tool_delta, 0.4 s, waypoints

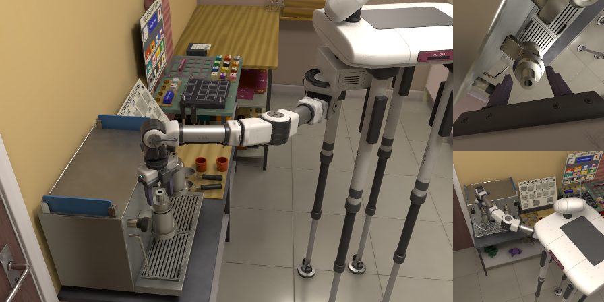R -204 885 1029, -1 100 0, 70 1 71, 63. Base. Camera 1211, 0 57 82, 100 0 0

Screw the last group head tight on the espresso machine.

R500500500500500388500 B500500500
